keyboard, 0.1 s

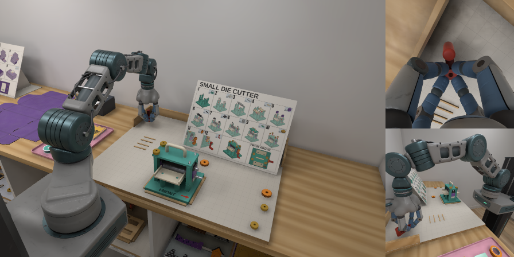R -186 648 1142, 0 100 0, 82 0 -57, 13, tips 0 -15 157, 18 0 158, 0 17 158, -15 0 156. Base. Camera 711, 2 52 85, 100 -5 0

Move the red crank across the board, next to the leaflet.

> r8 x13
